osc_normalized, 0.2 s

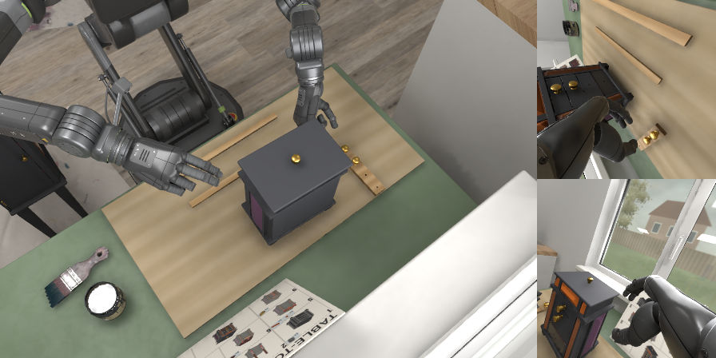R 619 -189 1088, 35 50 -79, 79 29 53, 60, tips 15 9 125, 24 84 125, 7 84 126, -10 40 66, -22 39 59. L 607 154 887, 64 38 -67, -15 92 37, 28, tips 15 -25 124, 24 -68 126, 6 -69 125, -10 -41 66, -21 -39 59. Base. Camera 1002 -327 1887, -34 26 -90, 59 80 1

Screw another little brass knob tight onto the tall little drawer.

[0.000, 0.000, 0.000, 0.000, 0.000, 0.000, -0.26, 0.000, 0.000, 0.000, 0.000, 0.000, 0.000, 0.000, 0.000, 0.000, 0.000, 0.000, 0.000, 0.000, 0.000, 0.000, 0.100, 0.084, -0.029, -0.243, 0.156, 0.224, 0.42, 0.000, 0.000, 0.000, 0.000, 0.000, 0.000, 0.000, 0.000, 0.000, 0.000, 0.000, 0.000, 0.000, 0.000, 0.000, 0.000, 0.000, 0.000]
